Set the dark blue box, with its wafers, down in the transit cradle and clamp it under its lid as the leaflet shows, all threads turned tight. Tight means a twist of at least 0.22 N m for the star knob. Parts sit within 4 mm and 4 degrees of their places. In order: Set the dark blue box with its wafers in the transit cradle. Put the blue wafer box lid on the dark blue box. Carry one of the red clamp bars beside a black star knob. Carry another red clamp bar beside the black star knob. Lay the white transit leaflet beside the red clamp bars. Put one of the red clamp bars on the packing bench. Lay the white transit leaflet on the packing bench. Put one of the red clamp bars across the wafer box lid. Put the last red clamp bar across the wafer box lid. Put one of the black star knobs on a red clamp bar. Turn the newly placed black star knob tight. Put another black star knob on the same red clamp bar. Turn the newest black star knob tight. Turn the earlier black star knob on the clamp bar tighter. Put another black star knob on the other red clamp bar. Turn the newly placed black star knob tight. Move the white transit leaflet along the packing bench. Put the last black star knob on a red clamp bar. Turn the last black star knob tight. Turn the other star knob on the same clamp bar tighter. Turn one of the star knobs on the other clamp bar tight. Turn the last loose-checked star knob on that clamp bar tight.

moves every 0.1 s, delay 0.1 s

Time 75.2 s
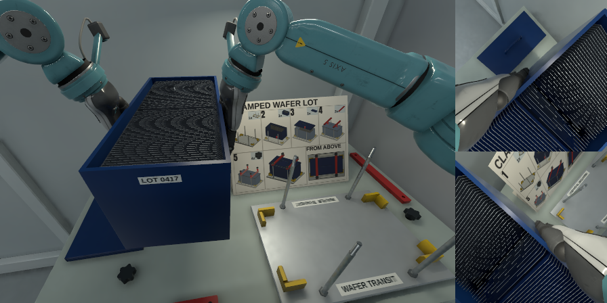C536 R481547335411546503546588514028t549606574i527643597m504654602e571524295 L468547333587545518547413488030t555396574i526356596m504346601e389517270 E500536

R485479483502507499500 L517480491501515502500m499508509
R485481484502507499500m501492508 L517481491501516501500t504502501i499504505
R485483485502507499500i500495506m501491509 L518484491502516501500t505503501
R486484486501507499500m500492508e489481495 L518485491502515502500i501504505m501508508
R486485487501507499500m500491509 L519486490501515502500i501505505
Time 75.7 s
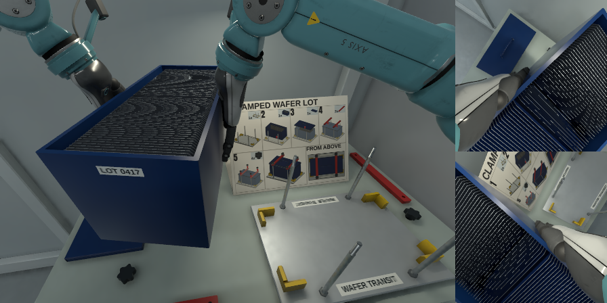C536 R481541330414546521548587505028t549606574i527644597m505654601e573517292 L468541331589545501544413478030t556396574i525356596m503346601e391516271 E500536

R486485488501508499500i499495506 L519486490501516501500t504502501
R486487489501508499500 L519488490501516501500t506503501m500508508
R486487490501508499500 L519488490502516501500t505503501
R487488491501507499500i499496504 L520488489502516501500t502502501
R488488492501507499500 L520488488502516501500m500508509
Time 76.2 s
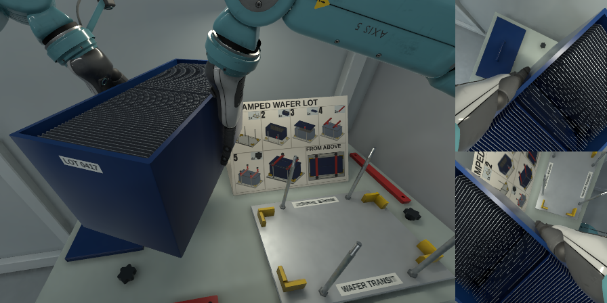C536 R481537326420547537549587496028t549606574i527644597m505654601e572512290 L469537330588544483539413470030t558397574i526357597m504346601e394517275 E500536

R488490494501508499500m499490510 L520489489502515502500t499500501
R500499498500500500500i498495506 L500499498500500500500t499500501
R500501501t502500500 L499501498t499500501
Ri499495505 Lt500500501i500504505m499507508
Rt503500500i500496504 Lm500507507
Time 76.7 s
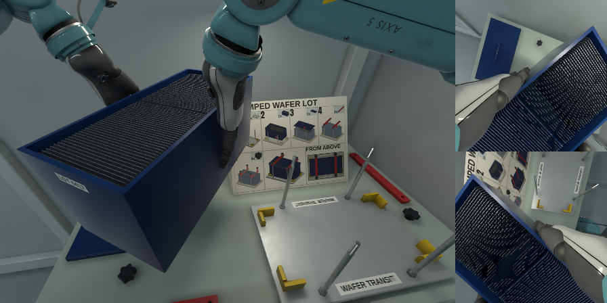C536 R482537325422546542548588493026t550605574i526642599m504651604e573511291 L468537330588544479537412469029t556396574i526358599m504347603e394518276 E500536

Rt504499500i501501498m501501499 Li501499499m500501500
Rt504499500i501504495m501507493 Li500496496m500495494
Rt502499500i501505495m500508492 Lt500500499m500493493
L500499500i500498497m500495495
Rt501499500 Li500499499
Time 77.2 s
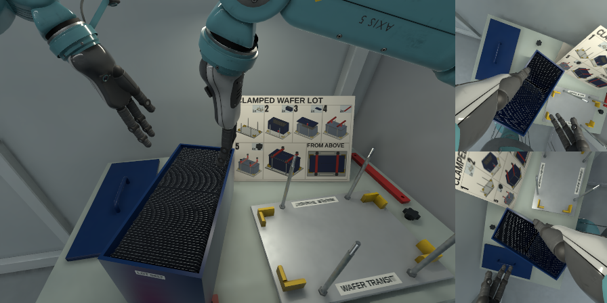C536 R482537325422546541548587493028t555604574i526643597m504652603e572511291 L469537329587544478537413468029t556396575i527357597m504347603e395517276 E500536

Rt501500500m500501499 Li500500499
hold
hold
hold
hold
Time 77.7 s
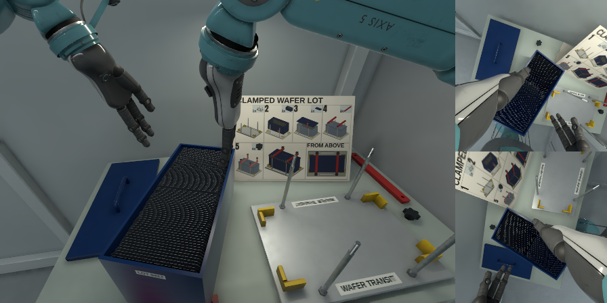C536 R482537325422546541548587493030t556604574i527644597m504654602e572511291 L469537329587544478537413468030t556396574i527357597m504347602e395517276 E500536

hold
hold
hold
hold
hold
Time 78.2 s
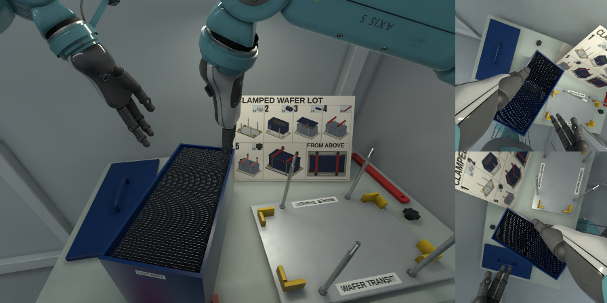C536 R482536325422546541548587493029t556604574i527644597m504654602e572511291 L469537329587544478537413468030t556396574i527357597m504347602e395517276 E500536

hold
hold
hold
hold
hold
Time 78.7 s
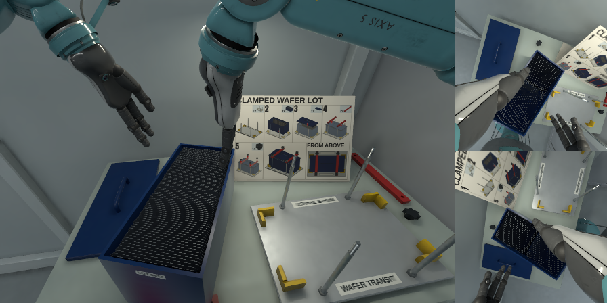C536 R482536325422546541548587493029t556604574i527644597m504654602e572511291 L469536329587544478537413468030t556396574i527357597m504347602e395517276 E500536

hold
hold
hold
hold
hold
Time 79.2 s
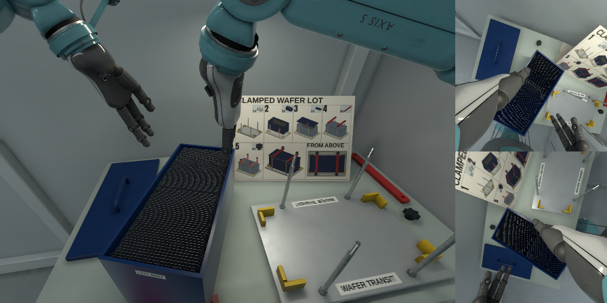C536 R482536325422546541548587493029t556604574i527644597m504654602e572511291 L469536329587544478537413468030t556396574i527357597m504347602e395517276 E500536

hold
hold
hold
R502507496501496500500 L497508495501497500500
R505516492502492499500 L494516490501494501500
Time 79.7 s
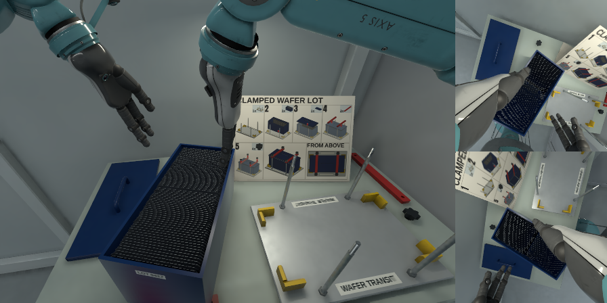C536 R482537325421546541548587494029t556604574i527644597m504654602e572512291 L469537329587544479537413468030t556396574i527357597m504347602e394517275 E500536

R507524488502488499500 L491524485501491501500
R508529487502486499500 L490528483501490501500
R507530488502487499500 L490530484501490501500
R505530491502490499500 L493529488501492501500
R502525496501494500500 L497525494e490507491
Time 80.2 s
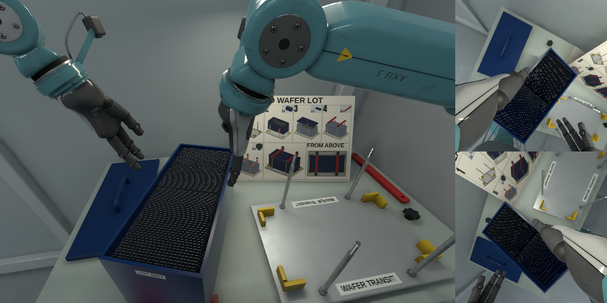C536 R485549319415546527549587507029t556604574i527644597m504654602e580519292 L465549323588546493543414472030t556396574i527357597m504347602e384522268 E500536

R500520500 L500520499
R500511501 L500511501
hold
R500500500
hold
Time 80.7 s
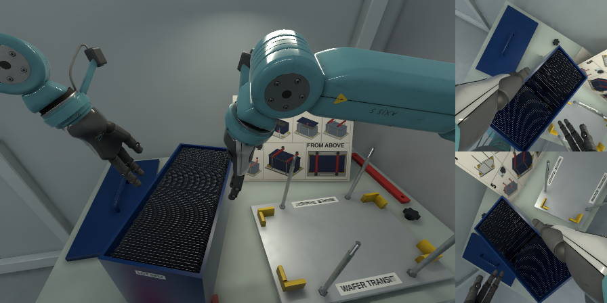C536 R485557318414546522549587510029t556604574i527644597m504654602e582524293 L464557321588547496544414473030t556396574i527357597m504347602e382525266 E500536

R500502500 L501502500
R499509501 L501509501
R498518503 L502518502499499499500
R498527504 L503527503
R498533504 L503533503
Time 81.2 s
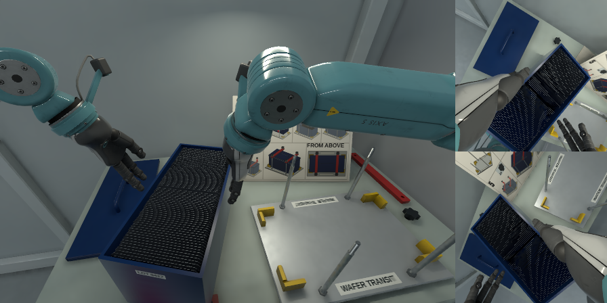C536 R484562319414546522549587510029t556604574i527644597m504654602e582526293 L465563322589546496543414474030t556396574i527357597m504347602e382527266 E500536

R499537504501501499500 L503536503
R499538504e498517503 L502537503
R500538504500500500500e500516502 L502537503e501511503
R500537504 L502538504e502510504
R500536504 L502536504
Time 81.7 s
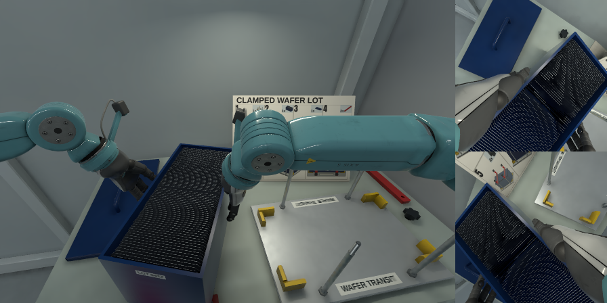C536 R484582321414546523549586510029t556604574i527644597m504654602e581535295 L467582324589546496543414474030t556396574i527357597m504347602e382534268 E500536

R499534504 L501534503
R500528503 L501528502
R500520502 L502520502
R496510502 L505510500
R492504502 L508504499
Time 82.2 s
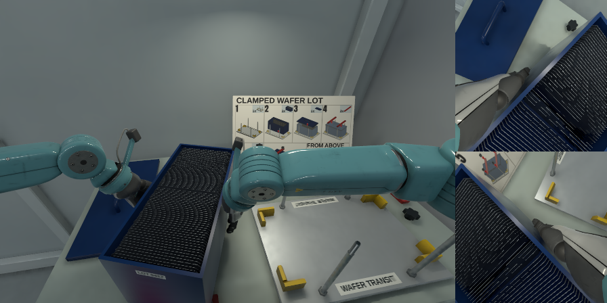C536 R483597323414546523549586510029t556604574i527644597m504654602e581544295 L468596325589546496543414474030t556396574i527357597m504347602e383540271 E500536

R491500502 L509500499
R492499501i500501499 L510500498
R490499501t501499501 L511500498t500500501m500500499
R489499501 L512500497i500501502
Ri500499501 L512500497m500501501
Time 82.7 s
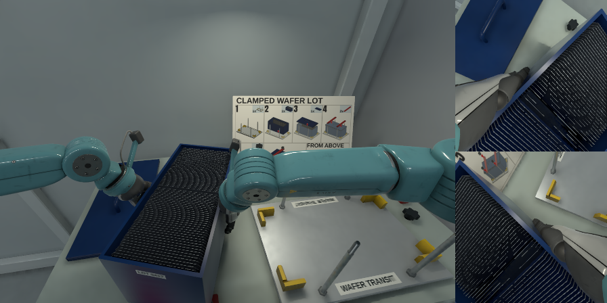C536 R482597324415546525549586509030t556604574i527645596m504654601e579545296 L469597326589545498544414475030t557396573i526356596m504346601e384540272 E500536

Li500501502
Ri500497502 Lt498500502m501501502
Ri500499501m500498502 Li501500500
L512501495m501502502
R488500500 L513501495t497500502
Ri500499501 L514501495t498500502i501500500
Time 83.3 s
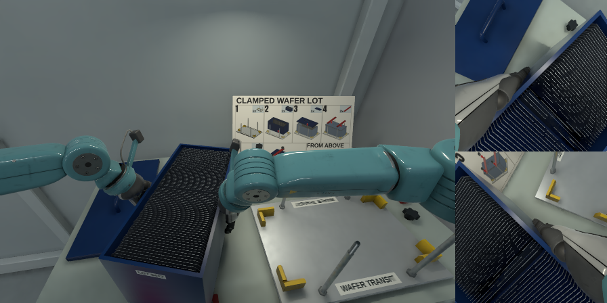C536 R482597324415546525549586509030t556604574i527644596m504654601e579545296 L469596326589545498544413475031t557396574i527356596m504346601e384540272 E500536

R487499501 L515501495t497500502
R486498501t501498501m501498503 L516500494i501501500
R486496501i500499501 L516499494t499501502i500502502m501502503
R486494500 L515496494t498500502i500502501
R486491501t504498501 L515493494501503501500t497500502i500502502
R486488501502496498500i499498502m499498502 L516490494502503501500
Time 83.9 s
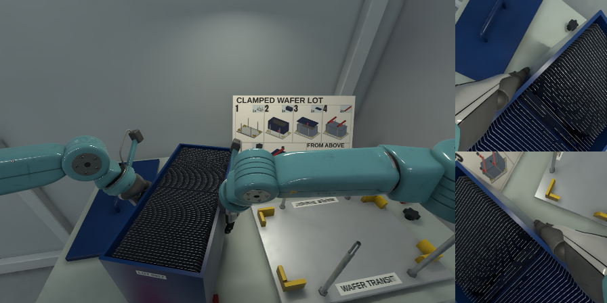C536 R482596323415546526549587508030t552605574i528644596m506655600e579545295 L469596325589545498543413476030t555396574i527356596m505346601e384540271 E500536

R486484500m498498502 L516487494t497500502i500502503m500503503
R486481498503496498500t504498501m498497503 L516483495503503501500t499501502
R486481498t505497502m498495505 L516482495504503502500m500502502
R485482498502497498500m498494507 L515483496i500502503m501503503
R485484499502497498500i499497504 L515485496503504502500t501502502e508488508
